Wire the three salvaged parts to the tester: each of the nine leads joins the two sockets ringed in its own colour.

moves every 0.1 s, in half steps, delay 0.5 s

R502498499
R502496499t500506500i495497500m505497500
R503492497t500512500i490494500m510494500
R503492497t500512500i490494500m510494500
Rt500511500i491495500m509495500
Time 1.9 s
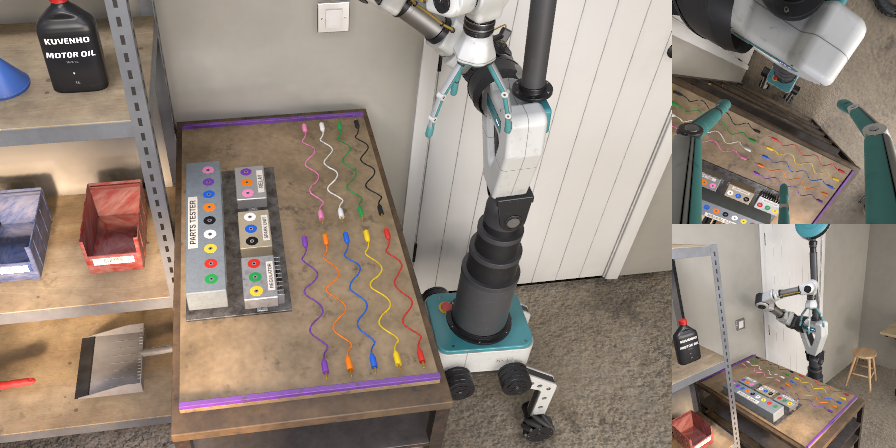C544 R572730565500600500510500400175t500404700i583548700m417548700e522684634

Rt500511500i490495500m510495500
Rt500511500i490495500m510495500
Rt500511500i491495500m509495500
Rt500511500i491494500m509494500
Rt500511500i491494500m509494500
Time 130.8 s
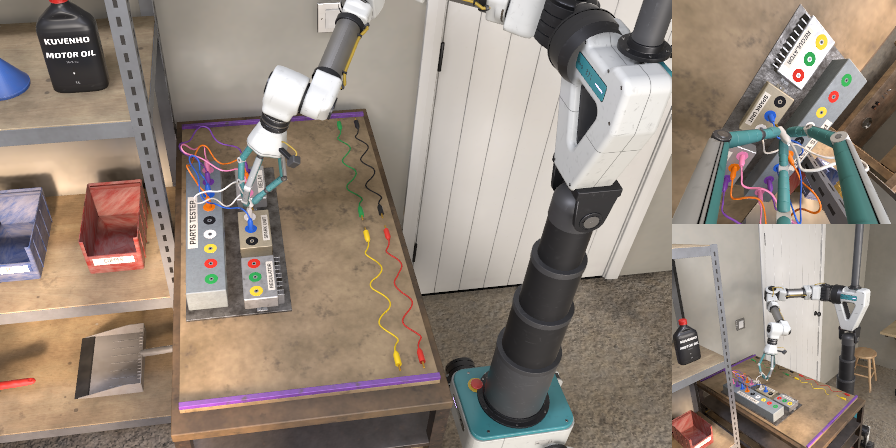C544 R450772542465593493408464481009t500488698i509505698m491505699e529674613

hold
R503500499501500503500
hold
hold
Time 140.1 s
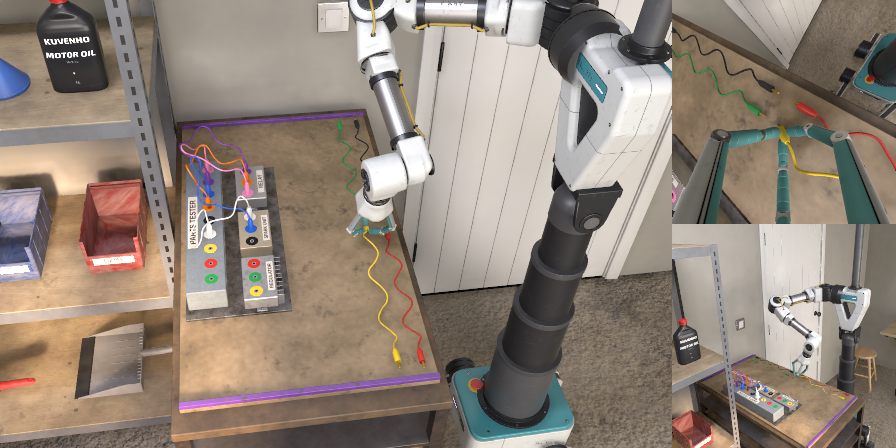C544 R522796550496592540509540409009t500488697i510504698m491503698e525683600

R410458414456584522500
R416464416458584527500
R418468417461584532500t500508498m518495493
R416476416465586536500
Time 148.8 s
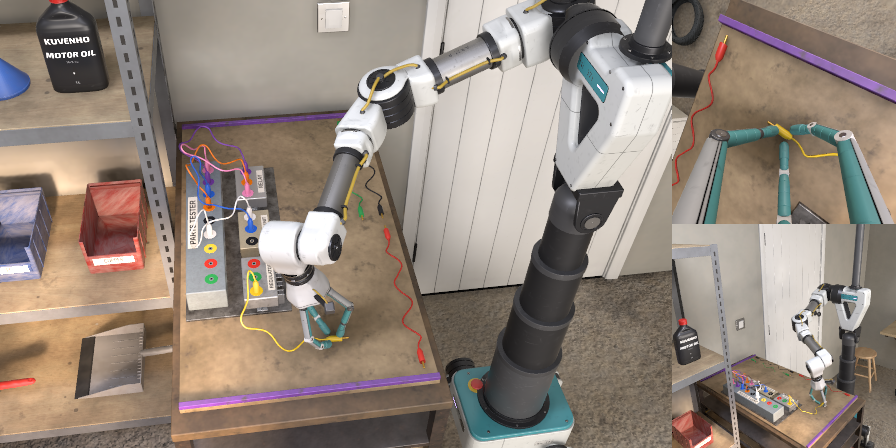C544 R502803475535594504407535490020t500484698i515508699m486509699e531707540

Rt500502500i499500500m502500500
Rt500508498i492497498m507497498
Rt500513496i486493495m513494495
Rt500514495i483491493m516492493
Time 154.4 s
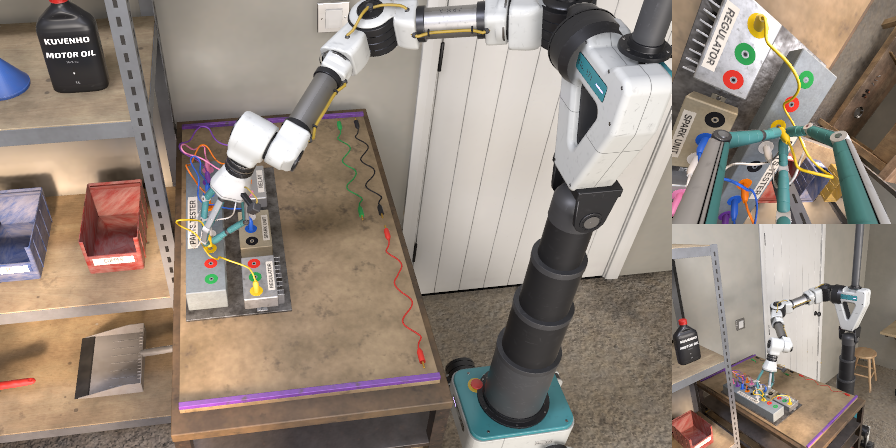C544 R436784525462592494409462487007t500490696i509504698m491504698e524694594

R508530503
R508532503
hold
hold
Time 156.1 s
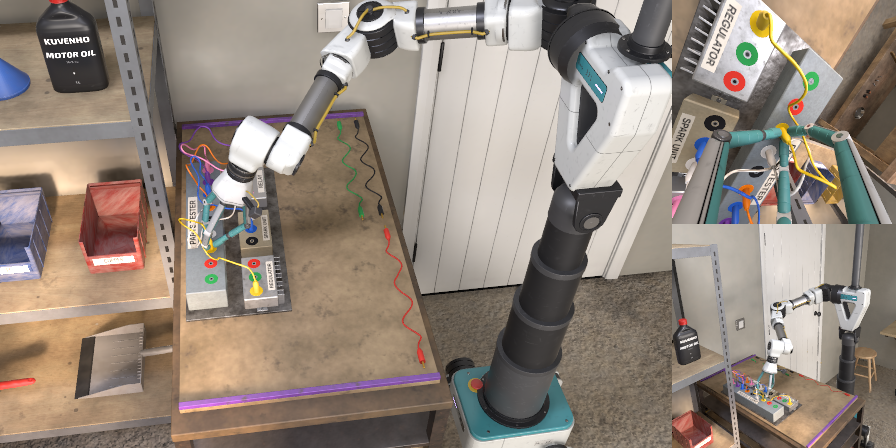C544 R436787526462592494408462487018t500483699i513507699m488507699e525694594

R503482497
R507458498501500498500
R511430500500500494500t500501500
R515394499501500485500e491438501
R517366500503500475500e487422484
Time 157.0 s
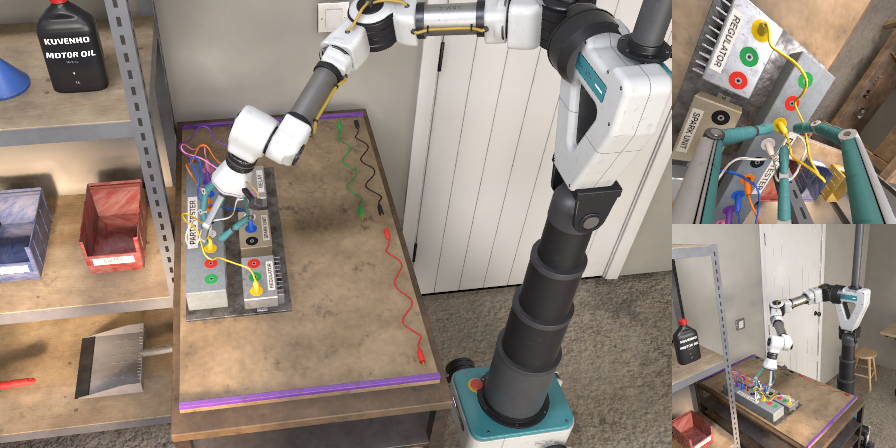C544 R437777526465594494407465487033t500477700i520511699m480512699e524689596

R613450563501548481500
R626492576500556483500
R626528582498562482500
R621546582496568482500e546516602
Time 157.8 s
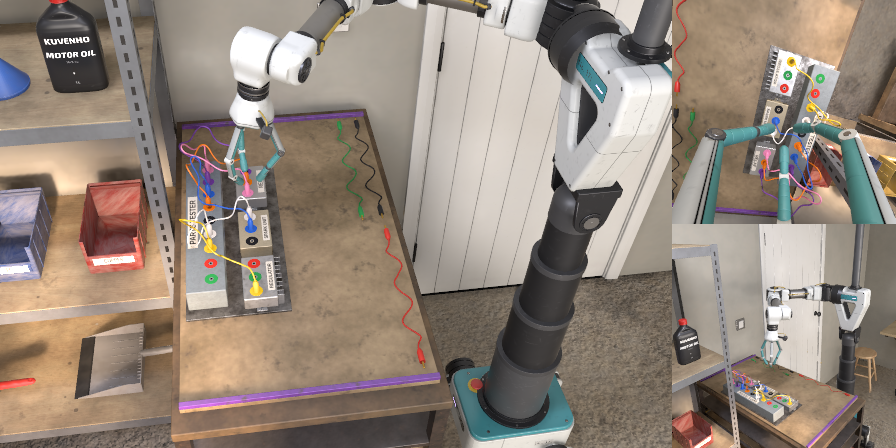C544 R464748540491600501403491521033t500478700i520511699m480512699e528671611

R613570588485574484500
R613572588484572486500t500503500i498499500m502499500
R613572588483568488500t500505500i496498500m504498500
R610574585484564490500i496498500
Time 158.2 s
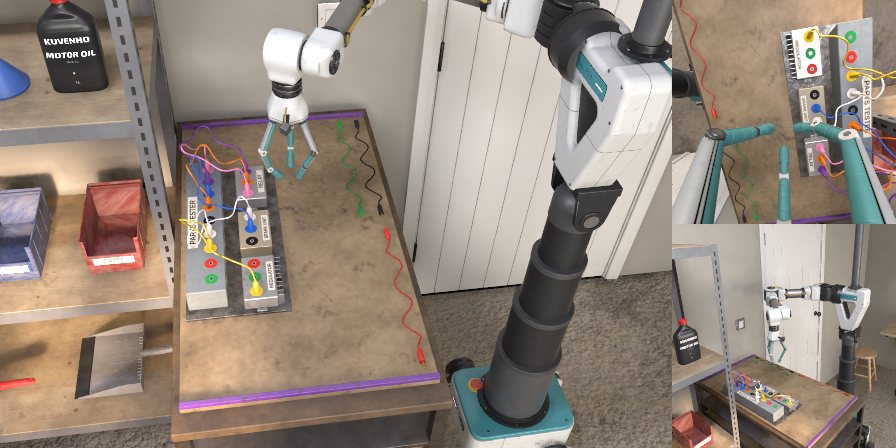C544 R484759554502600497420504560033t500478700i520511699m480512699e539676629

R599582572486554493500i497498500m503498500
R582588555489544496500t500504499i496497499m504498499
R554586532492532497500t500510497i489494496m511494496
R529574513494522498500t500501500i498499500m501499500e524510511
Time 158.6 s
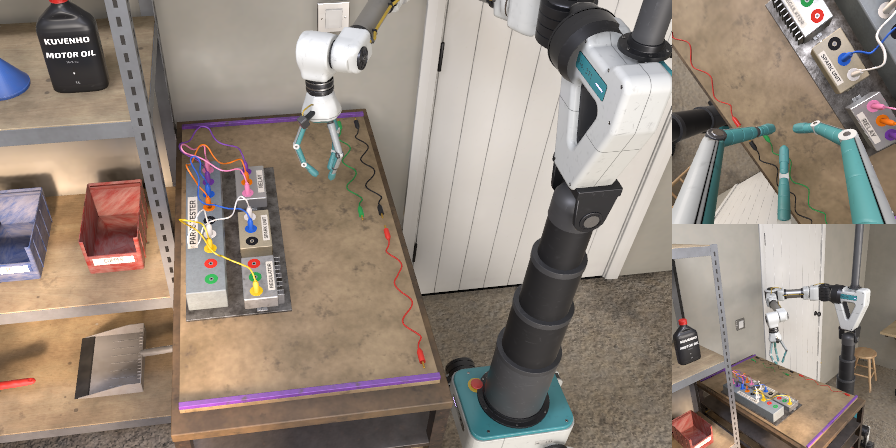C544 R503772569507599485454516587028t500481700i518510699m482511699e557682648

R513548500t500496501i503502501
R503522497
Rm498501501
hold
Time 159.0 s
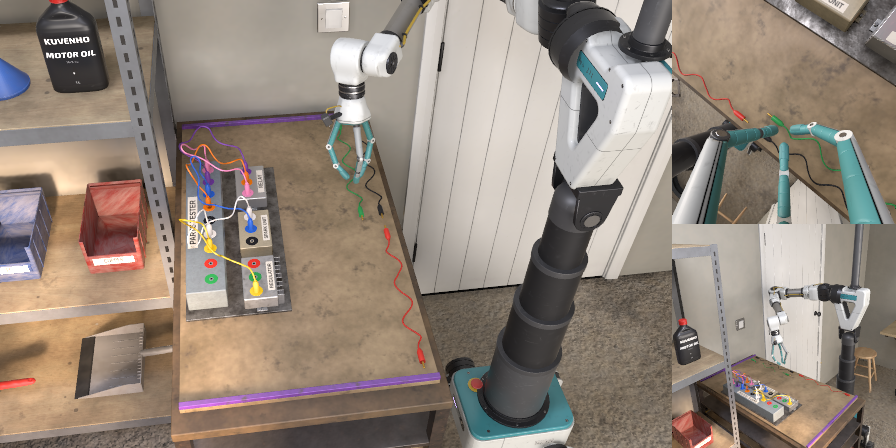C544 R518786580505597476481524595015t500487698i512507698m488508698e574685659

hold
hold
hold
R501496496
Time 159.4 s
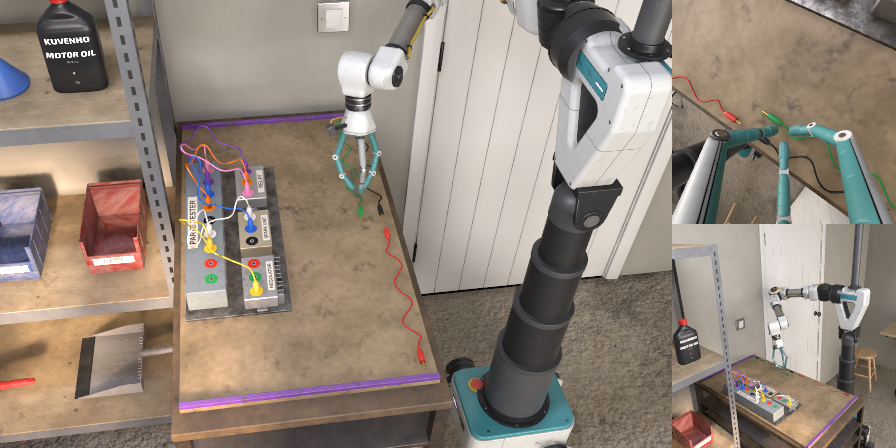C544 R519793580504597474486526596020t500483699i514508699m486508699e575686658

hold
hold
R501498498
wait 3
R510522474
R513546452
R514554450
R510546467
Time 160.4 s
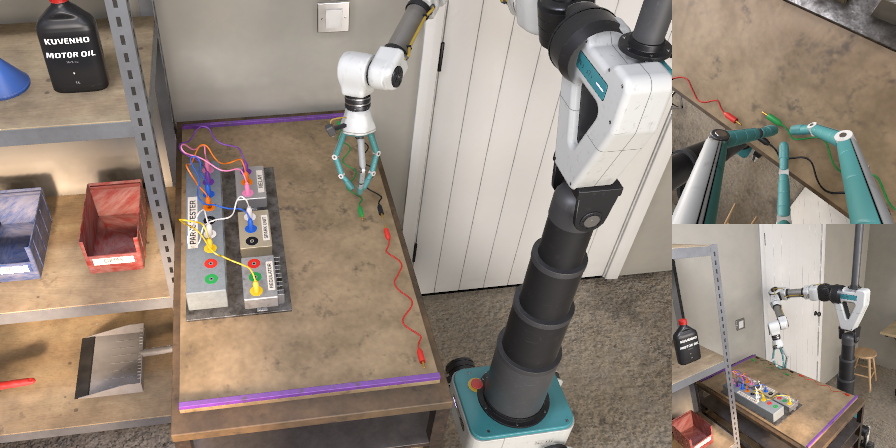C544 R518793580504597474486526596021t500483699i514508699m486508699e574686658

R505530485499502502500
R504518495497502501500
R504512495481500499500
R506516496466500494500
R503512497468500495500
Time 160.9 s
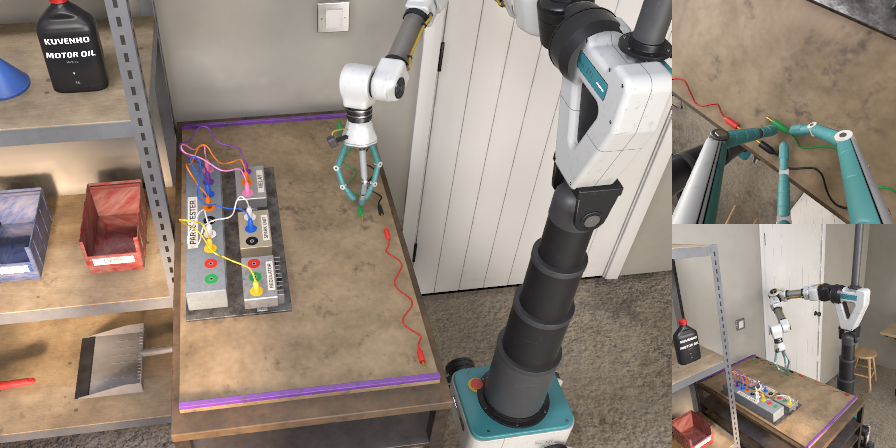C544 R520800573504597474486526596021t500483699i514508699m486508699e569690655

Rt500498501i499499501m502499501
R503506492i497499501m503499501
R505504487i497499501m504499501
Ri496499501m504499501
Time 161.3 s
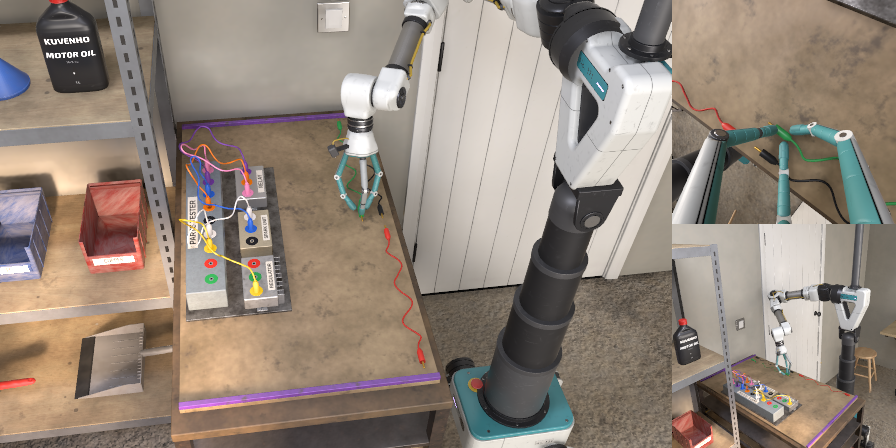C544 R520803571504595469486531594021t500483699i514508699m486508699e571690656

Rt500501499i500501500m500501500
Rt500507498i495498498m506498498
Rt500512496i488494495m512494495
Rt500514495i483491493m516491493
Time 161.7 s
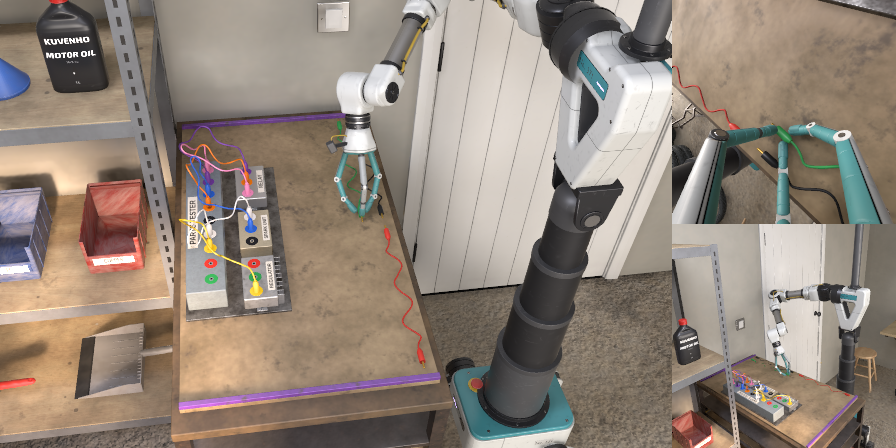C544 R520803571506591458487542590017t500481700i512506699m488505699e572690656

Rt500513496
R505498498t500513496i482490492m518490492
R505490498
R503470497502498501500i481490492
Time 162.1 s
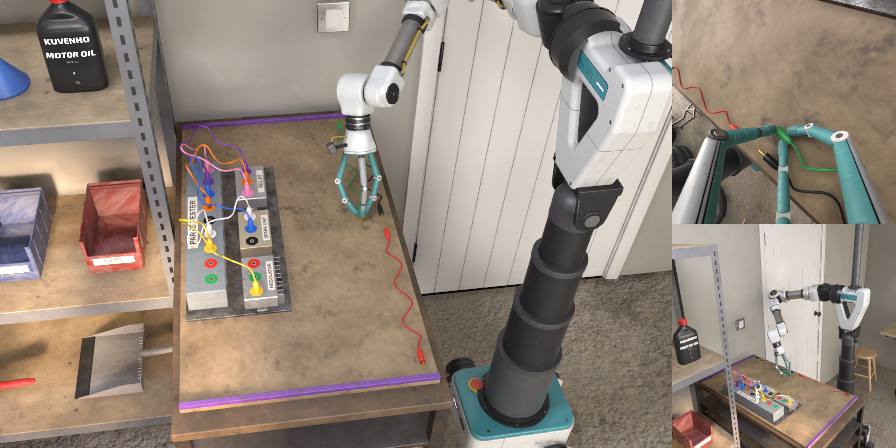C544 R520803570506591458487542590014t500483699i511505698m490505699e572691656

R501444496504494501500m519491492
R487418476509482503500e481474493
R468398442519466505500
R445400401531446509500
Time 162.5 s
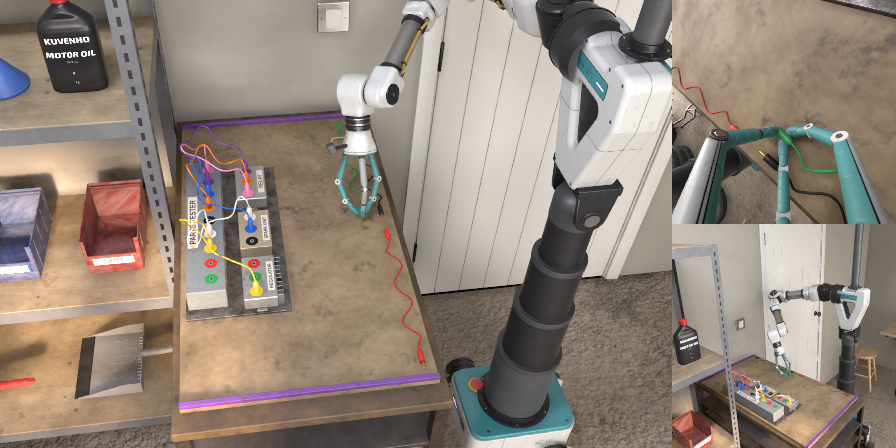C544 R520803570506591458487542590011t500485698i510505698m491504698e572690656

R427418367538432514500t500509498i481491492m520492492
R421440348541422521500e329490344
R423454342541418528500e343480328
R430460347537416533500
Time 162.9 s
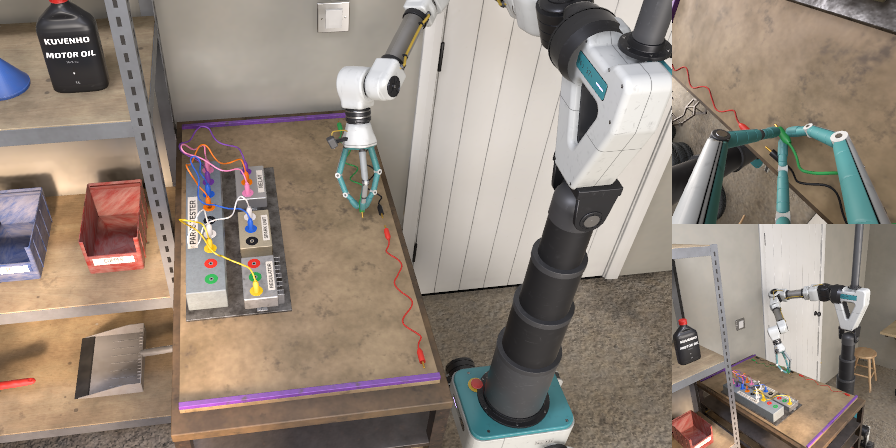C544 R519794568507592461481540590009t500487697i509504698m491503698e569687655

R435464357533414538500i480492492m521493491
R430470370527414542500
R418476387522414546500e453482389
R402482407515418546500e471486421
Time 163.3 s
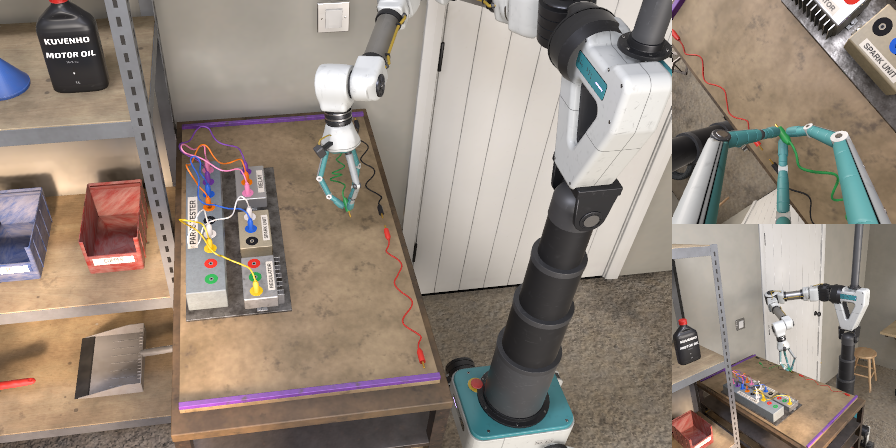C544 R507782548509598485444517581009t500487698i509504698m491504698e541685631

R388488427509420546500e485492454
R383502447504430542500e492506474
R388520462500444534500i479492491m521493491
R411538474499462525500
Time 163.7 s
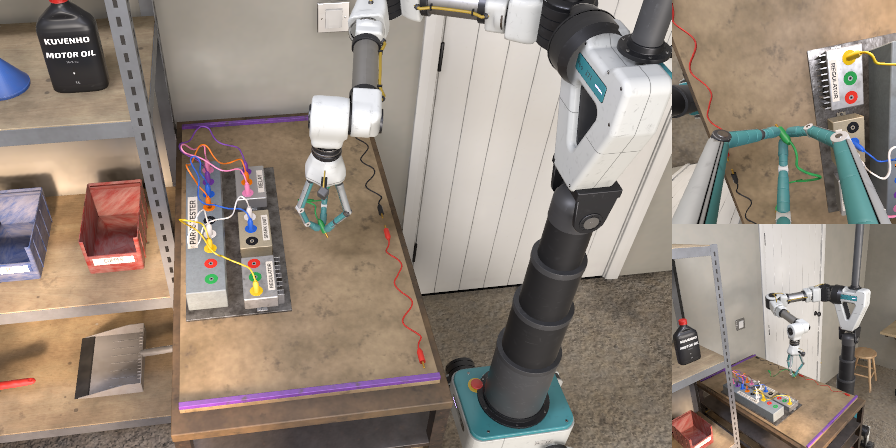C544 R493776525489599505410488543009t500487698i509505698m491504698e526682605

R442552483499478515500
R471546492
R489526496
R499510497t500508497i479493491m522494491
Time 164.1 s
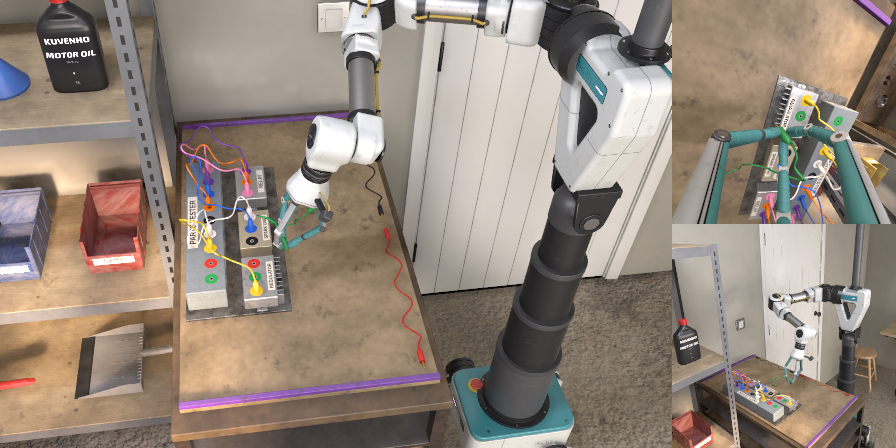C544 R472775513463593500407463499009t500487698i509505698m491504698e524681597

hold
hold
Rt500507498i480493492m521494491
hold
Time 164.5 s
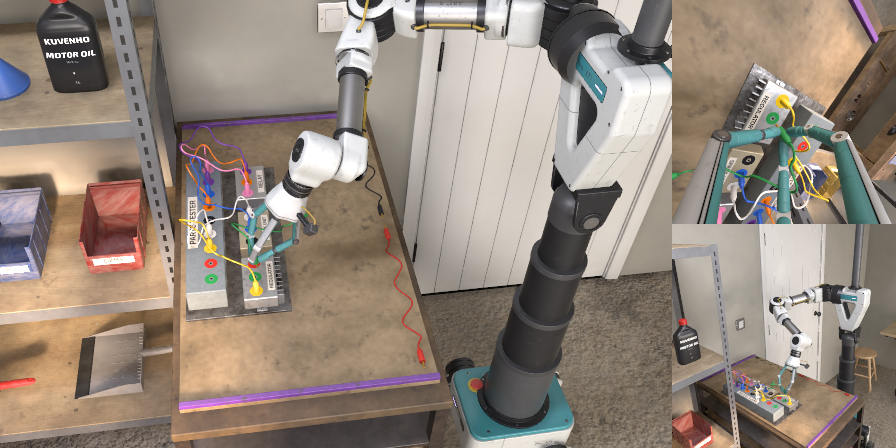C544 R461783509456590494411456487009t500487698i509505698m491504698e523687595

hold
R504498499i479493491m522494491
hold
R504498499
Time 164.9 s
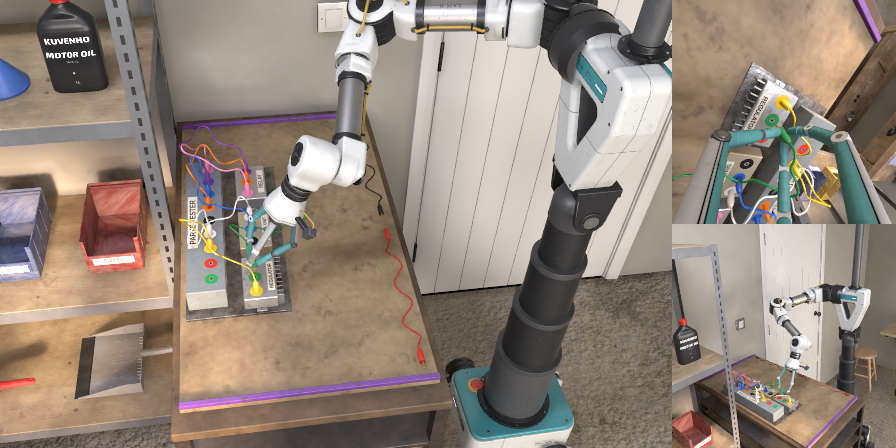C544 R461783509456590494411456487009t500488698i509506698m491505698e524687595

Rt500506498
Rm522495491
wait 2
R506514500503500516500i479494492
R510528502504500531500t500506499
R513534500504500529500
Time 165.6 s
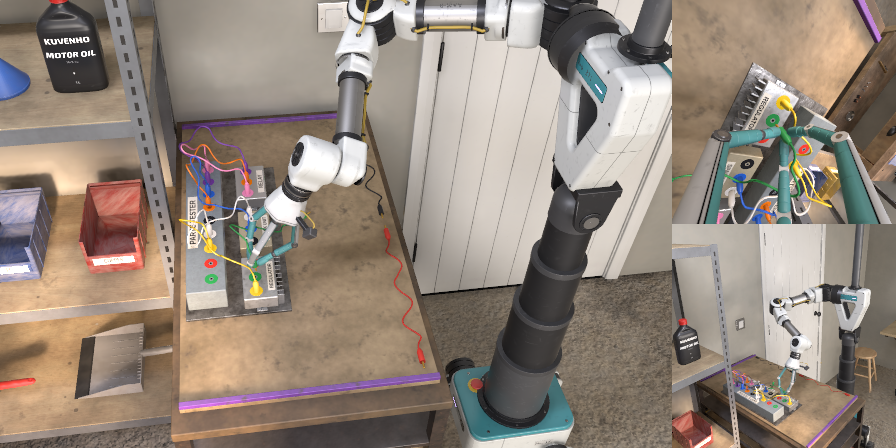C544 R461783510456590494411456487009t500488698i509506698m491505698e524687595

R507524498t500512496i482489492m518489492e504526499
R503518497i481488492m519489492e501510496
R503516499499500502500
R503510499
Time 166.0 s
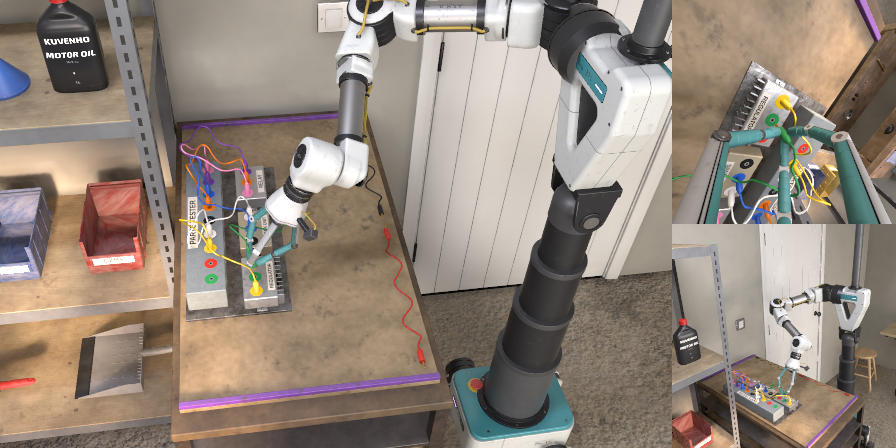C544 R461786510450586495415450486010t500488698i509506698m491505698e524690595

hold
hold
R503506499t500514495i478487490m523488490
R503512499t500519492i472484486m529484486
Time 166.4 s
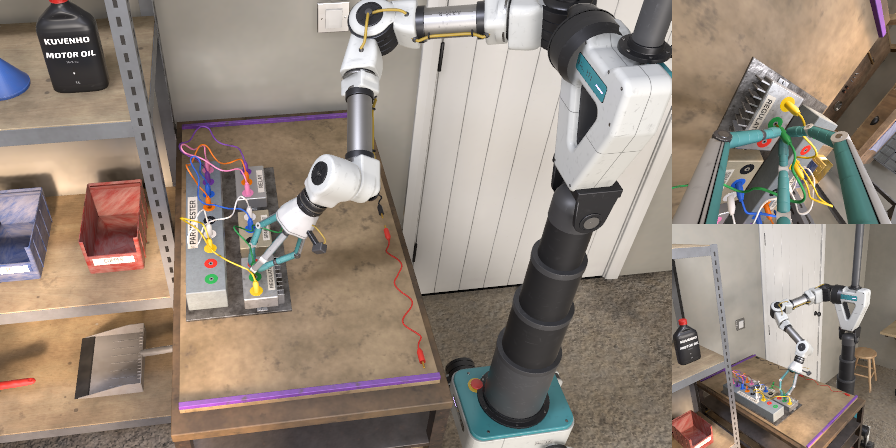C544 R461789510443582495419443486009t500488698i509505698m491504699e525694595

R503516499t500520492i471483485m530484485
R503518499
R503518499
R504520501
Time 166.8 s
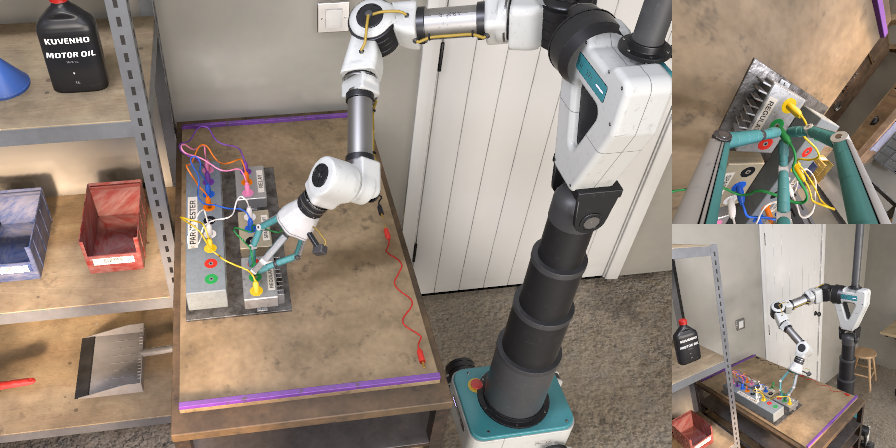C544 R461790510443582495419443486009t500489698i509505698m491504699e525694595

R504522501
R504526501
R504526501
R506522502
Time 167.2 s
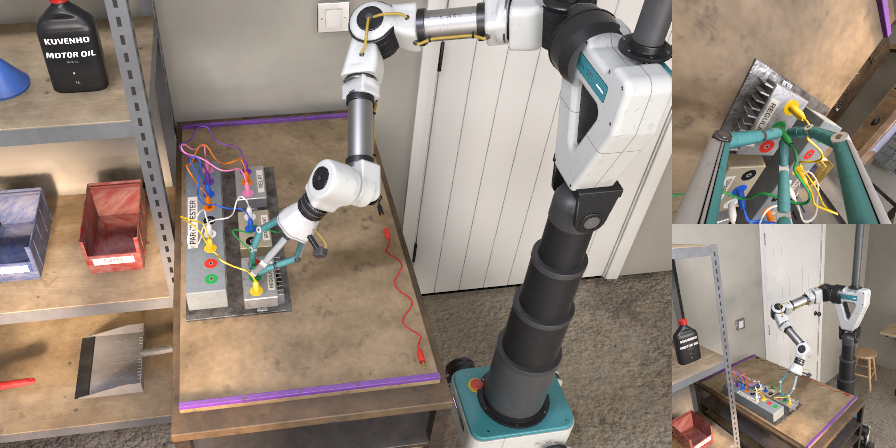C544 R462792510443582495419443486008t500491696i509506698m491505699e525696594

R506522502
R504522501
hold
hold
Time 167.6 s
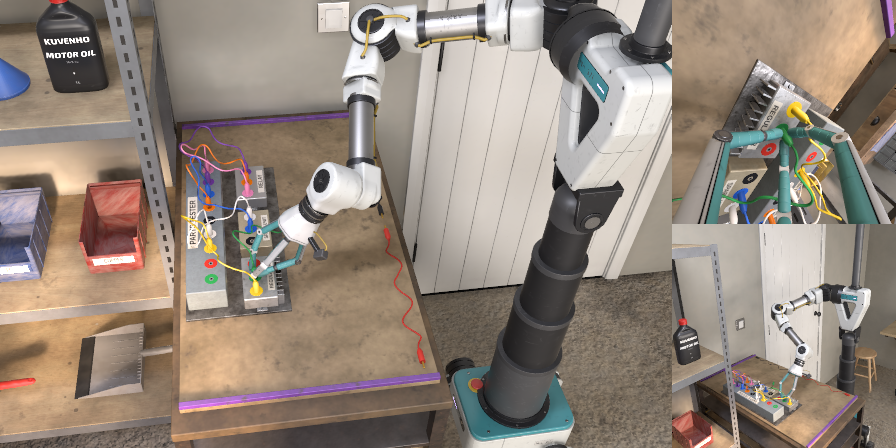C544 R462794510442582495419442486008t500492696i509508698m491506699e525697594

R504506501
R502494501t500515494
R503490499t500508497i480485490m520487490
Rt500495501i497496497m503497497
Rt500487503i509503500m491505500e498492499
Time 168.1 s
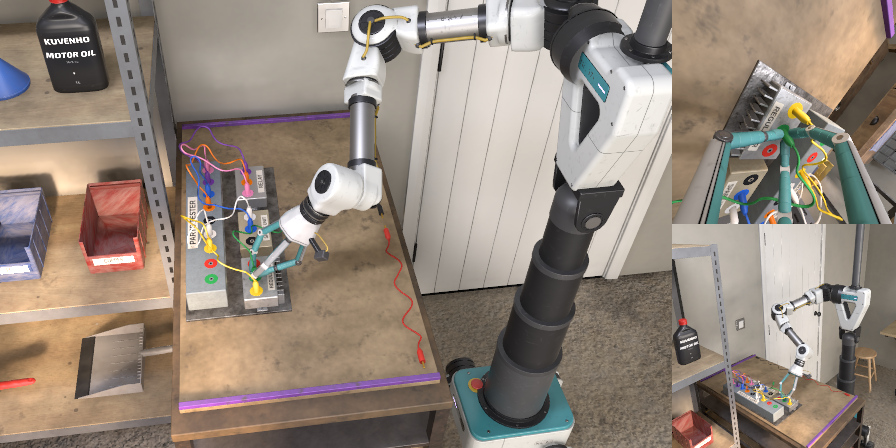C544 R462794510442581495420442487007t500493695i509509698m491507699e525698594

R506494500t500486504i511505501m489506501
Rt500489503i511505502m489507502
Rt500490503i509505502m495503501
Rt500490502i507505501m500501500
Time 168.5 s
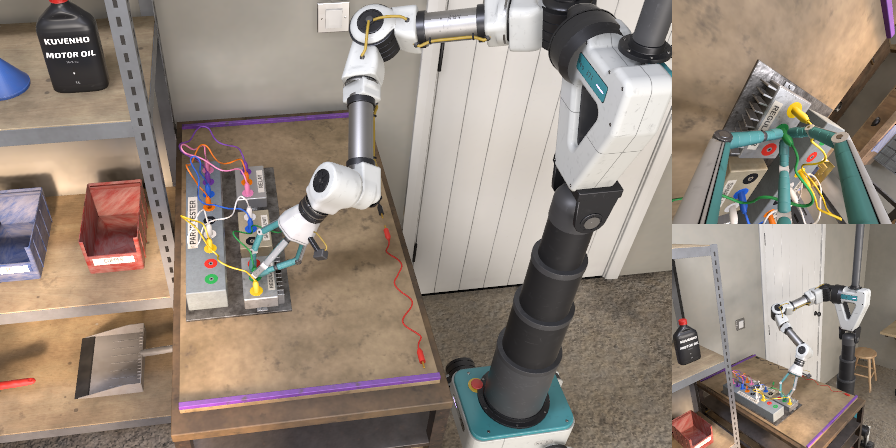C544 R462793510443582495419443486009t500490696i510507698m490505699e525697595

Rt500490502m501499500
R503496497t500489502
R503488497t500489502
R509464499t500489502i503503501
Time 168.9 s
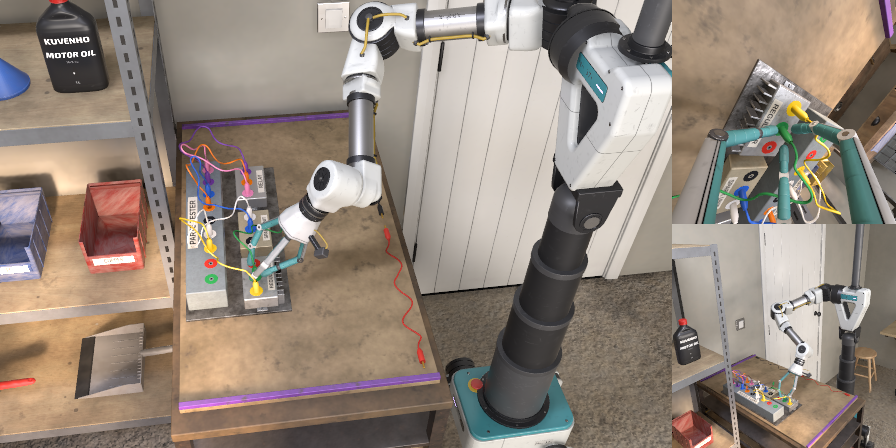C544 R462792510443582495419443486029t500482698i519510699m479512700e525696595

R516438502t500491502i502503501e499462521
R535408515500496494500t500498501e503438546
R553398534501490485500t500506499i498500500e509422563
R570418566505480470500t500507499i496500500
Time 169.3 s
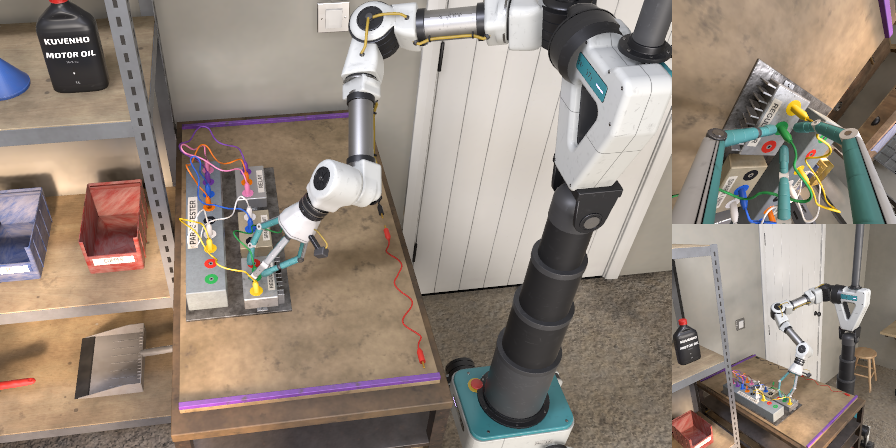C544 R462792511443582495419443486033t500478699i521511699m480511700e525696595

R578454596510468455500t500506499i496497500
R558490621517460440500
R531512637523454432500t500504500i497498500m503499500
R502524639528452429500t500502499i497498499m502499499
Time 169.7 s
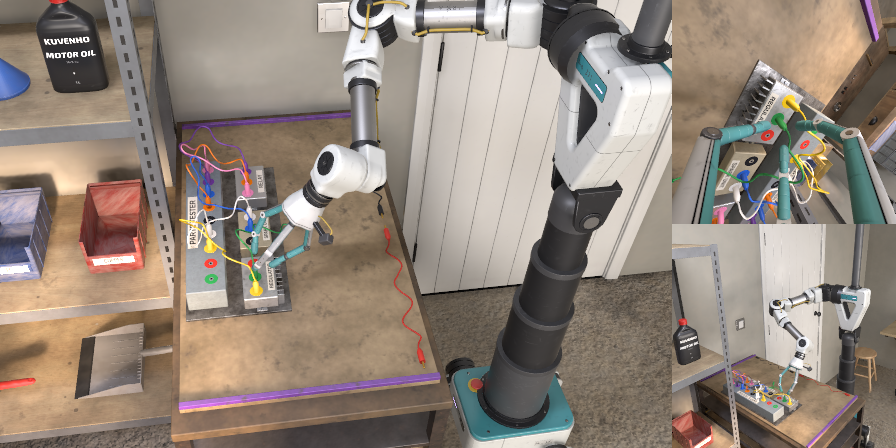C544 R467779513446584494417446484039t500472701i523514700m480511700e525687601

R487534636531452433500t500508498i489494497m510494497
R482546619530456441500t500503500i497498500m502499500
R487560600529464451500t500504499i494497498m505497499e472526437
R495568566523474466500t500512496i485491494m515492495
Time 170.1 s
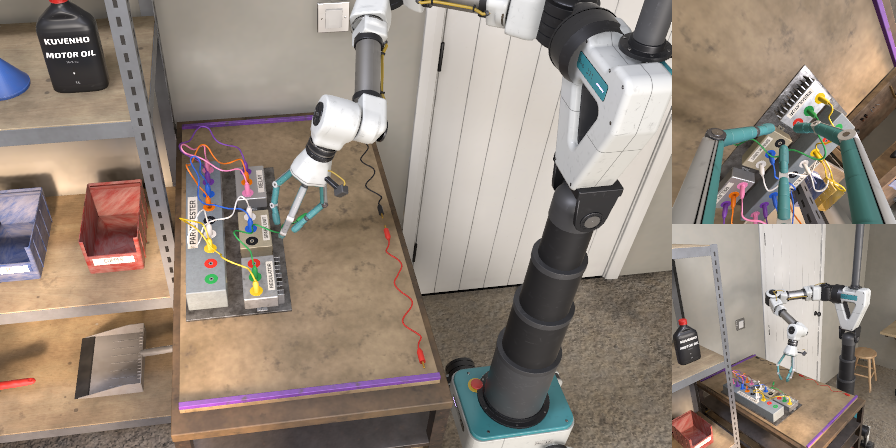C544 R479776532475597494411474463031t500478700i519511700m481511700e531675616

R502566537518482479500t500500501i502501501m499501501
R505546515
R505522504
hold
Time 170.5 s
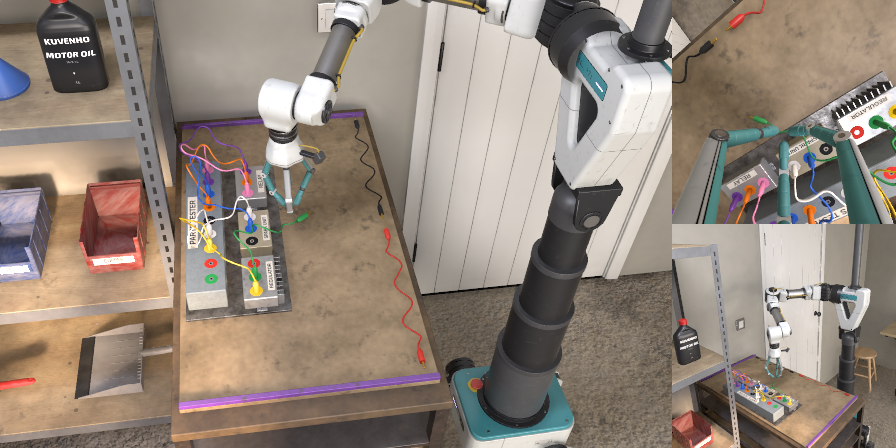C544 R478784555511599509422514439019t500483699i513508699m486508699e528675611

Rt500499500
hold
hold
R516520508500496500500
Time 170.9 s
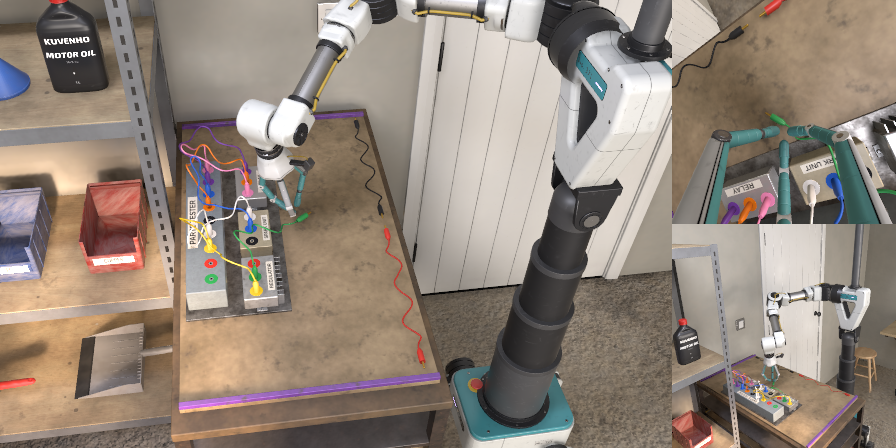C544 R479793561519597517429526435019t500484700i514508700m486508699e526680604

R531542515500490500500
R532552518
R522544510
R509528503
R504518499503500499500
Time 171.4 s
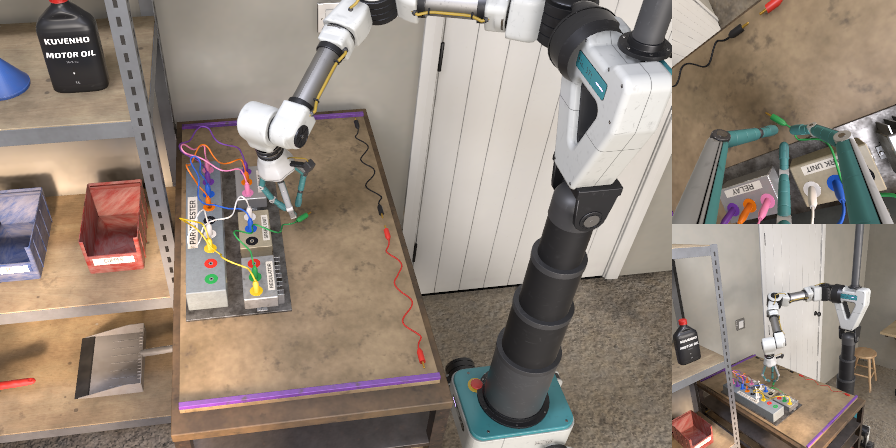C544 R479794561519597517429526435021t500483700i514508700m485508700e526680604

R504512501514500486500
R508516503524500475500
R509514499522500476500
R505508498514500486500i497498500m502499500
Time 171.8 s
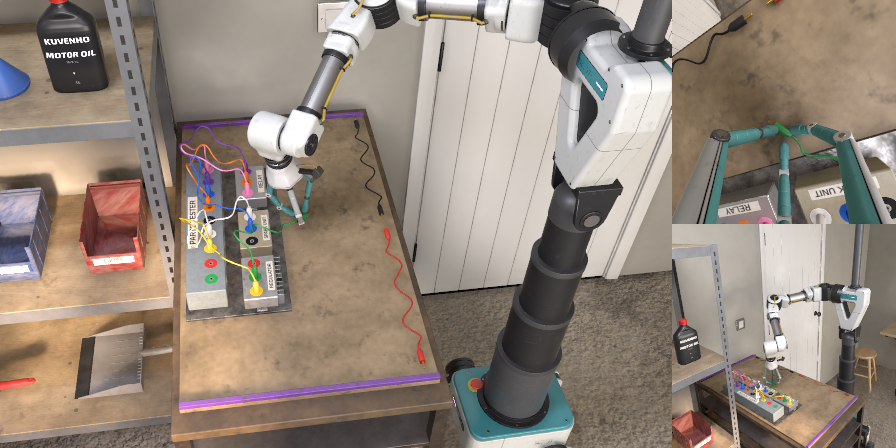C544 R483802564518597518432526432021t500483700i514508700m485508700e527684606

R510504502i496498500m504498500
R514504507i496498500
Ri496498500m504498500e501498504
Rt500502500i499500500m501500500
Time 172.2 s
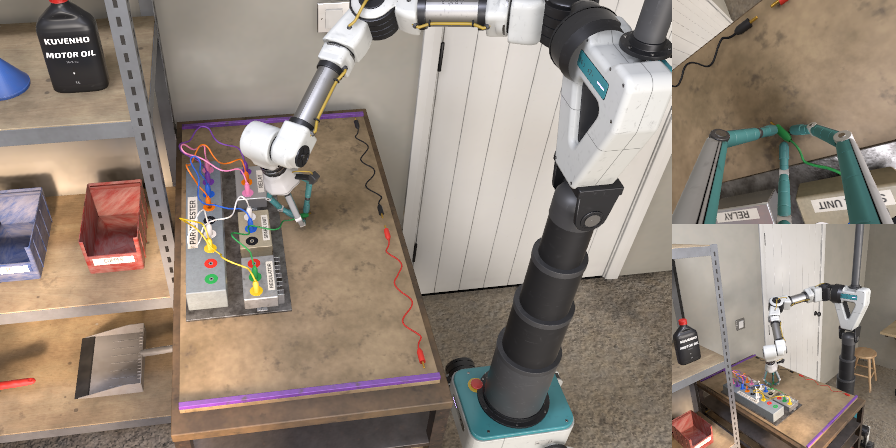C544 R483803565528592528435539435021t500483700i514508699m485508699e524688595

Rt500508498i493497498m507497498
Rt500509497i492496497m508496497
hold
Ri491495497m508495497
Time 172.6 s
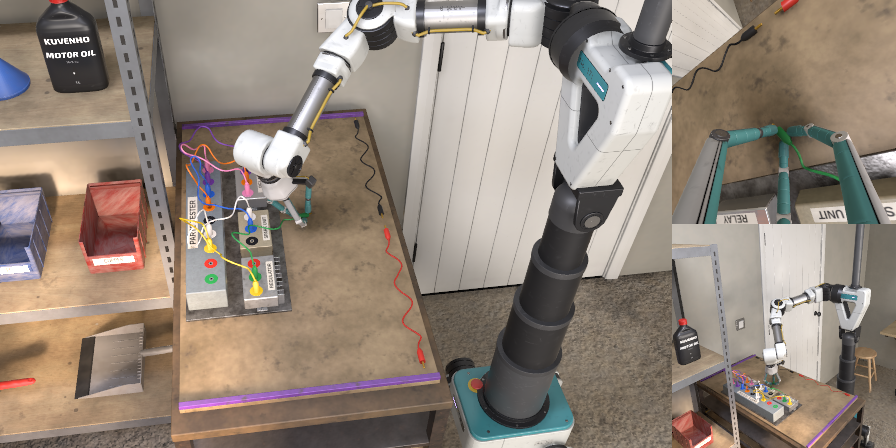C544 R485803565530591530436542436015t500482700i510505699m488506699e524689594

R504498499t500508498i490494496m509494496
R504490499t500509497i488494495m511494495
R504472499t500510497i487493495m512493495
R503448499497502503500t500511497i486492494m514492495
R504420484494506506500i484492493m515492494
R504400461489512513500t500509497i482491492m517492493e508434541
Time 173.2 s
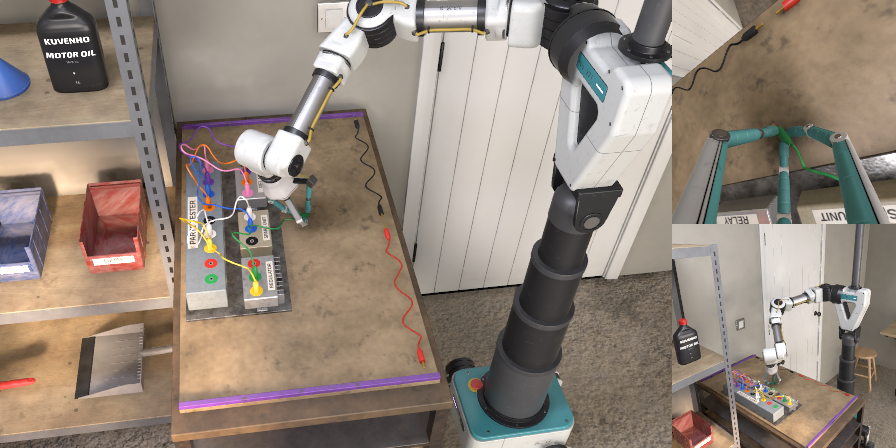C544 R485803565530591530436542436013t500484699i509505699m489506699e524688594

R507398428485518518500t500510496i481491491m519491492e507434532
R508414396481522523500t500511496i480491491e504446518
R511434376477526528500t500510497m520491492e504460512
R513448366476528532500e504470508
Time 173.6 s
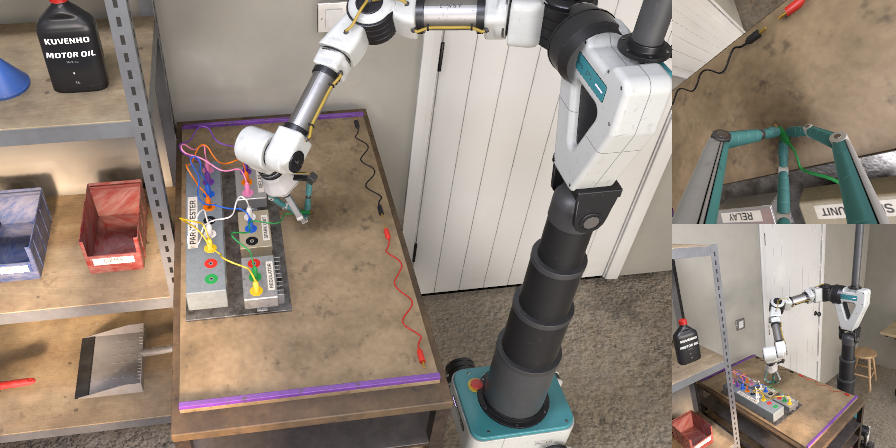C544 R485798566530591529435541436010t500487698i509504699m490505699e524684598

R507454364476532536500e503474503
R497458367476532538500e498484493
R472464377477534540500e494490481
R440470395479534541500i480491491m521492491e494496476
